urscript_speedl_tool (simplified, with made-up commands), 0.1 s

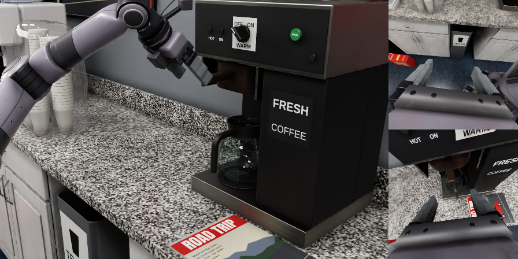R -4 188 921, 53 71 47, 66 0 -75, 80. L -935 257 896, 55 67 50, 61 9 -79, 94. Camera 1471, 0 33 94, 100 -1 0

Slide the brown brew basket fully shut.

right: speedl(in_tool([-0.038, -0.002, -0.081, 0.00, -0.06, -0.02]), a=5)
right: rq_move(37)
left: speedl(in_tool([0.000, 0.000, 0.000, 0.00, 0.00, 0.00]), a=5)
left: rq_move(0)
